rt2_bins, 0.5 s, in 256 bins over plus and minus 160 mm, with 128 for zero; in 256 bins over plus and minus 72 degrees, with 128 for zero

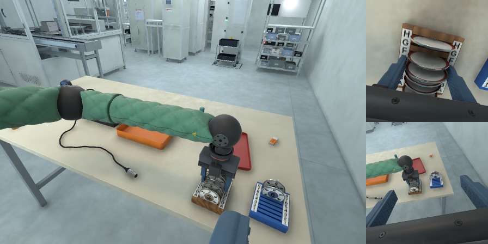R 626 -251 1267, 78 45 -42, 53 -84 7, 110. L 878 51 850, 3 2 -100, 50 -86 0, 67. Camera 565 -213 1333, 47 70 -54, 84 -55 2

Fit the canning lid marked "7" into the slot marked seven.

0 128 128 128 128 128 128 0 145 112 195 128 128 127 111
